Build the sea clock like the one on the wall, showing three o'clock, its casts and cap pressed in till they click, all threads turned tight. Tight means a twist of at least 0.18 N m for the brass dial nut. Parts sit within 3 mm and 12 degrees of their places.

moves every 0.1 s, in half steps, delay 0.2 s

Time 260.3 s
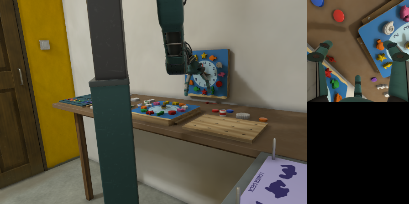C513 R551554548500600500401500517145t500420654i570540653m430540653e523513488

hold
R500502500t500507500i496498500m504498500
R500504500t500506500i495497500m505497500
R500506500t500505500i495497500m505497500
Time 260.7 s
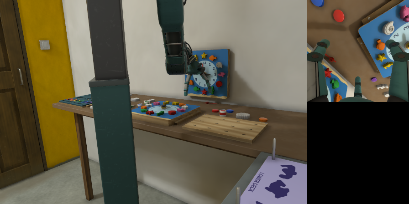C513 R551554548500600500401500517148t500415652i572542652m427542652e523513488

Rt500503500i495497500m504497500
Ri495497500m505497500
Rt500503500i495497500
Rt500503500i495497500m504498500
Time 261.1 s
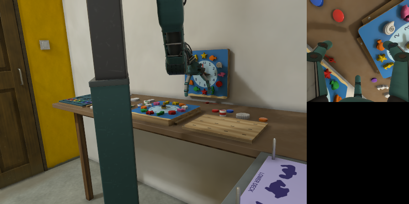C513 R551555548500600500401500517138t500422653i566538652m433539652e523513488

Rt500503500i495497500m504497500
Rt500503500i495497500m504497500
Rt500503500i495497500m504497500
Rt500504500i495497500m505497500
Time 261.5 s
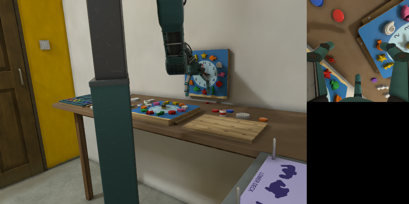C513 R551555548500600500401500517126t500426653i560535652m438536652e523513488

Rt500504500i495497500m505497500
Rt500504500i495497500m505497500
Rt500504500i495497500m505497500
Rt500504500i495497500m505497500
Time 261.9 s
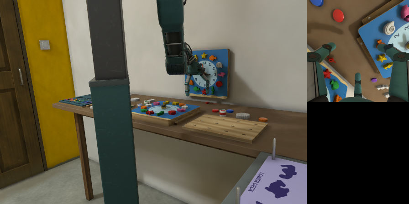C513 R551555548500600500401500517114t500431653i554531652m444532652e523513488

Rt500505500i495497500m505497500
Rt500505500i495497500m505497500
Rt500505500i495497500m505497500
Rt500505500i495497500m505497500
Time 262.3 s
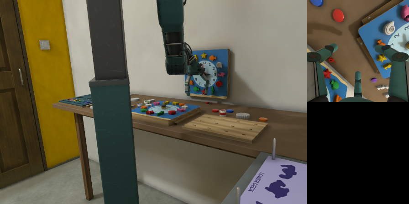C513 R551555548500600500401500517102t500436653i548528652m450529652e523513488

Rt500505500i495497500m505497500
Rt500505500i496497500m504497500
Rt500504500i496498500m504497500
Rt500504500i496498500m504498500
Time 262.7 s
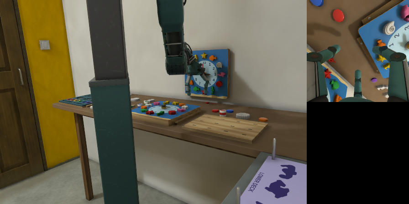C513 R551555548500600500401500517089t500442653i543525652m455526652e523513488

Rt500505500i496498500m504498500
Rt500505500i496498500m504498500
Rt500505500i496498500m504498500
Rt500505500i496498500m504498500
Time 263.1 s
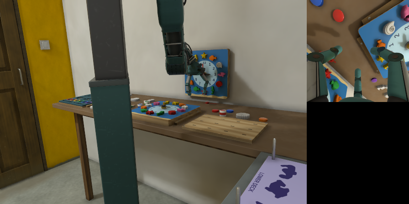C513 R551555548500600500401500517079t500447653i538522652m460523652e523513488

Rt500505500i496498500m504498500
Rt500505500i496498500m504498500
Rt500505500i496498500m504498500
Rt500505500i496498500m504498500
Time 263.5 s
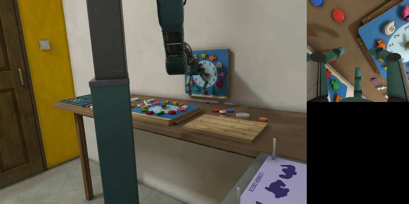C513 R551555548500600500401500517068t500453653i534520652m464521652e523513488

Rt500506500i496498500m504498500
Rt500506500i496498500m504498500
Rt500506500i496498500m504498500
Rt500506500i496498500m504498500
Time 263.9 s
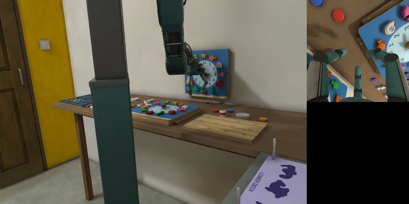C513 R551555548500600500401500517057t500460653i530517652m468518652e523513488

Rt500506500i496498500m504498500
Rt500506500i496498500m504498500
Rt500506500i496498500m504498500
Rt500506500i496498500m504498500
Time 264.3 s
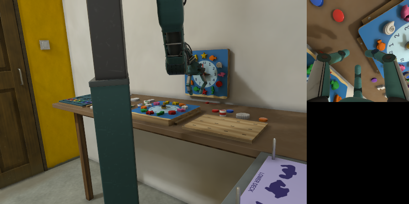C513 R551555548500600500401500517046t500467653i525515652m473516652e523513488

Rt500506500i496498500m504498500
Rt500506500i496498500m504498500
Rt500506500i496498500m504498500
Rt500506500i496498500m504498500
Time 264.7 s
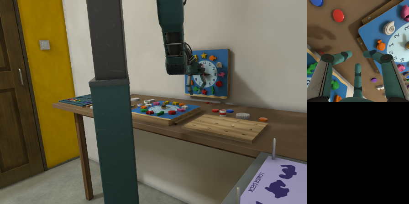C513 R551555548500600500401500517034t500475653i521512652m477513652e523513488

Rt500506500i496498500m504498500
Rt500506500i496498500m504498500
Rt500506500i496498500m504498500
Rt500506500i496498500m504498500
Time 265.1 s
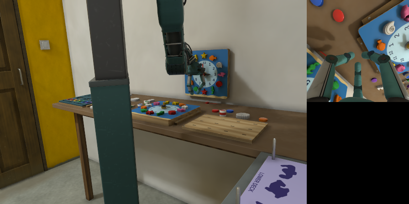C513 R551555548500600500401500517022t500482653i517510652m482511652e523513488

Rt500506500i496498500m504498500
Rt500506500i496498500m504497500
Rt500506500i496497500m504497500
Ri496497500m505497500
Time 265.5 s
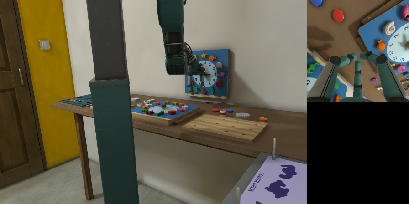C513 R551555548500600500401500517011t500489653i512507653m486508653e523513488

Ri495497500m505497500
Ri495497500m505497500
Rt500502499i495497499m505497499
Rt500504497i495497497m504498497
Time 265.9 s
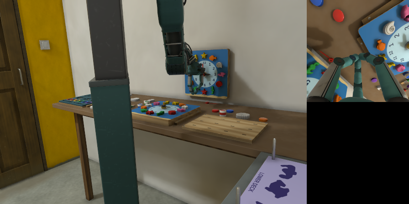C513 R551555548500600500401500517002t500494654i509505653m490506653e523513488

Rt500505497i494497496m505497497
Rt500506497i494496496m505497497
R502500502504500497500
R510506511513500490500
R517512520520500483500
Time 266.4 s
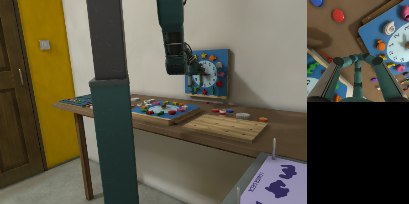C513 R551555548500600500401500517000t500494653i507504653m492504653e523513488

R524516525525500478500t500505497
R526516526529500475500
R527516528531500475500i495497497
R525518529533500475500t500504498
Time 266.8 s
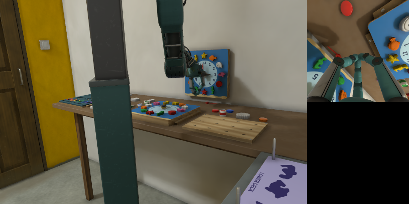C513 R555557553512598515402510518000t500494653i507504653m492504653e521515484

R527520528532500473500
R527520528530502473500
R527518528531502475500
R527520528531500475500
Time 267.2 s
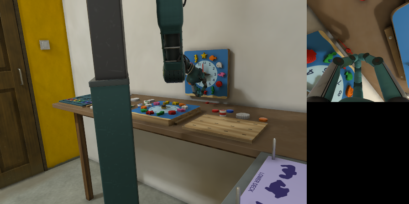C513 R561560559530588536405523522000t500494653i507504653m492504653e519520478

R527522528529500475500
R525524529523500480500
R522522525515500490500i496497497
R519520519
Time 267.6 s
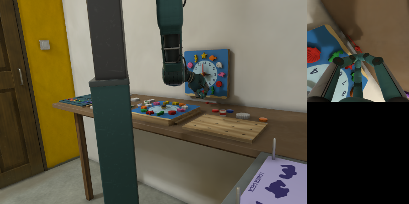C513 R567565566544573552410534528000t500494653i507504653m492504653e518521475

R512514512t500504497
R505508505
Rt500503498
hold
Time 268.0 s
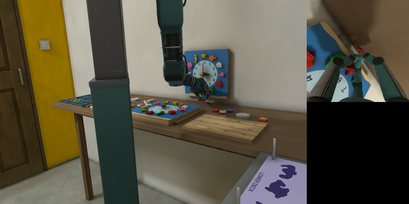C513 R570568570546570555411535529000t500493653i508504653m492504653e520519479

hold
R500500500
R503502504m504498498
R510508511500500498500i496498498
R517514518
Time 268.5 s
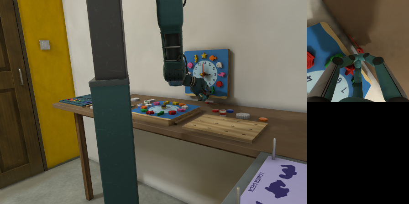C513 R570568570546570555411535530000t500493653i507504653m493504653e520519479

R517516522
R515516518
R510514511
R505508507m503498498
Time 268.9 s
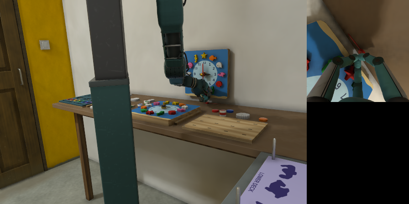C513 R573571573547569555412536530000t500493653i507504653m493504653e521515485

R503504506
Rt500503498
hold
Rm502499498
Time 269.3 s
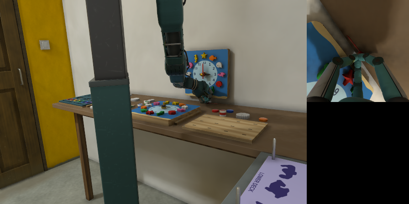C513 R574573573547569555412536529000t500493653i507504652m493504652e522513487

hold
R503504506
hold
Ri498499498
Rt500503498
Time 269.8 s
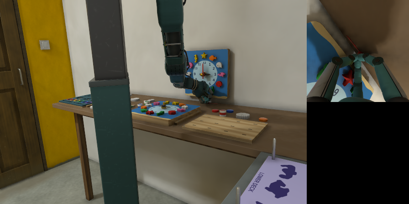C513 R574573573547569555412536529000t500492652i506504652m493504652e522513487

Ri498499499
hold
R501502504
R497502492
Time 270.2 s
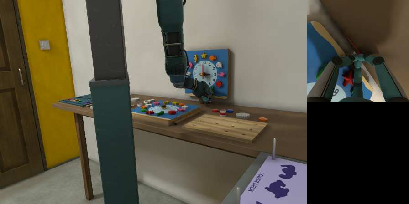C513 R574573573547569556412536529000t500492652i506504651m493504652e522513487

R493502481
R490504471
R489502467
R489498467
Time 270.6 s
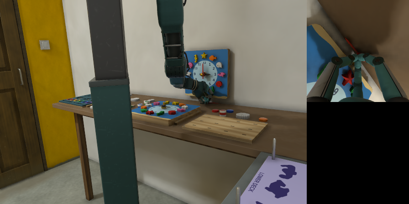C513 R573573571547569555412536529000t500492652i507504652m492504652e521515484

R489500467
R489500469
R491500469m503498498
R491500469
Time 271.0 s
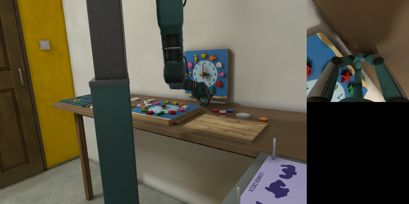C513 R571574564547569555412536529000t500492652i507504652m492504652e520520476

R489502467
R489500469
R489498469
R490492473
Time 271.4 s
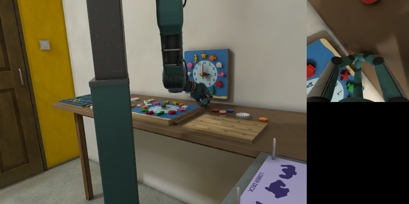C513 R569574558547569555412536529000t500492652i507504652m492504652e518524469

R489486477
R485478482
R485478484m504498498
R490484489
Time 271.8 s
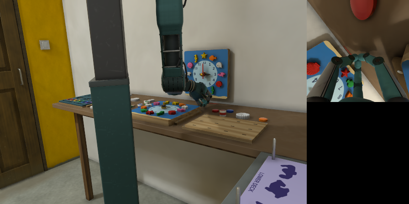C513 R566571552547569555412536529000t500492652i507504652m492504652e517527462

R497492494
hold
hold
R501500504
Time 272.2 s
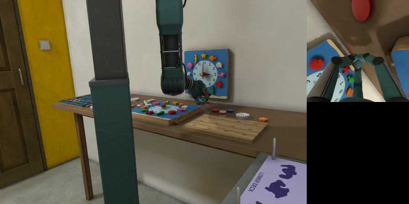C513 R565568551547569555412536529000t500492652i507504652m493504652e516528459

R505500518497496496500
R509500533493490493500
R515500546491488491500
R518498552490486489500
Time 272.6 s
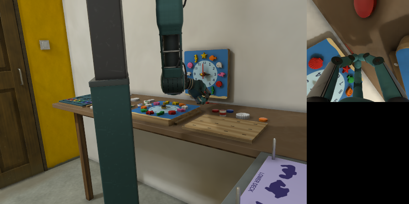C513 R565568553547569555412538527000t500492652i507504652m493504652e516527460

R518498552492486489500
R516500550492486489500
R513500545493488491500
R510498537493490493500m504497498
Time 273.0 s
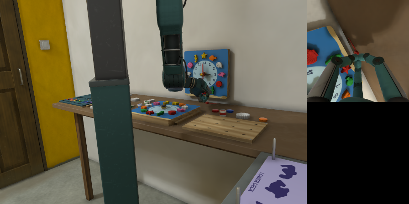C513 R569568563547569555413546516000t500492652i507504652m493504652e518524469

R508498523495494495500
R503500510
hold
R500500500500498500500i497498498
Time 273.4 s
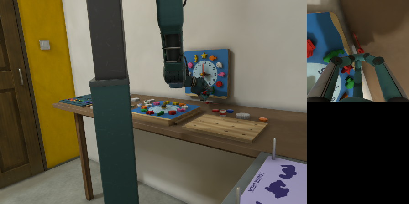C513 R571568570547570554414551509000t500492652i507504652m493504652e520520477

hold
hold
hold
hold
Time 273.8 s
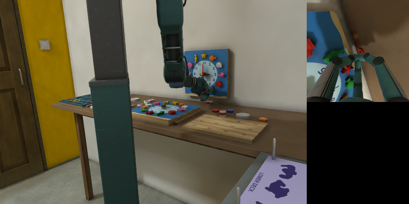C513 R571568570546570555414551508000t500492652i507504652m493504652e520520477

R505508505
R512516512500498500500
R515518518
R513516518
R507514509
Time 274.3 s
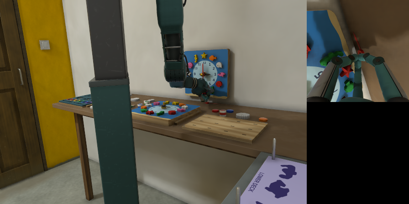C513 R572570572546570555414551507000t500492652i507504652m493504652e521519479

R505510503
R504508501
hold
hold
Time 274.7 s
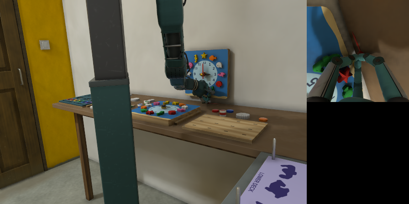C513 R573573574546569555414551507000t500493652i507504652m493504652e522516483

R499504490
R495502479
R492502471
R491500469
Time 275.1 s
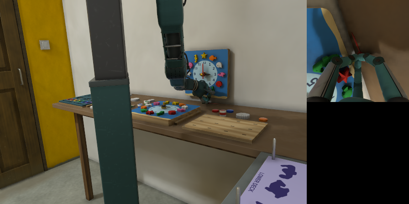C513 R573573572546569555414551507000t500493652i507504652m493504652e522517482

R491500469t500497500i502501501m501500500
R490498471t500500501i499500501m503498500
R490500471t500501500
R492500471t500501500i497498500
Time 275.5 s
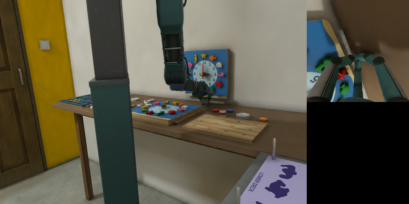C513 R571573566546570555414551507001t500491652i508505652m493504652e520521474

R491500469t500502498i495497497m506497497
R489500469i496498497
R490500471i496498497
R490498473
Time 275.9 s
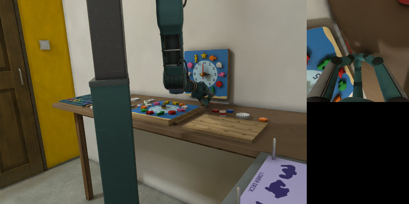C513 R569573560546570555414551507000t500491652i507504653m494504653e519525467

R490494475
R489488477
R487480482
R487478484
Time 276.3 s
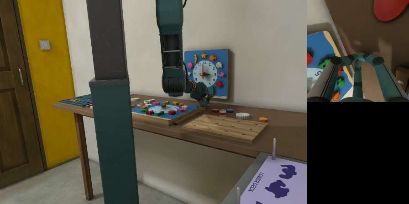C513 R567572555546570555414551507000t500491652i507504652m494504653e517527460

R492484489
R495492495
hold
R500500500
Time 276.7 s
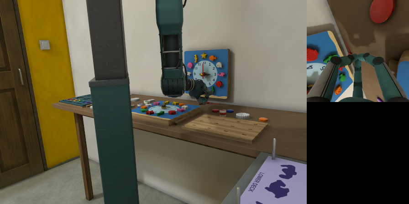C513 R565569551546570555414551507000t500491652i507504652m494504653e516528456

hold
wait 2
R506500515
R511500533
R515498544t500503499
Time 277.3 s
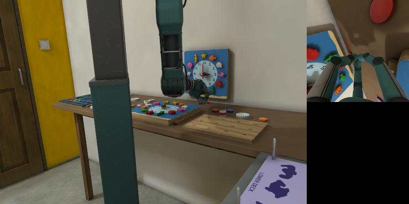C513 R565568551546570555414551507000t500491652i507504652m494504653e516528456

R515498548
R515498548m504497497
R515498548
R514498540i497498498
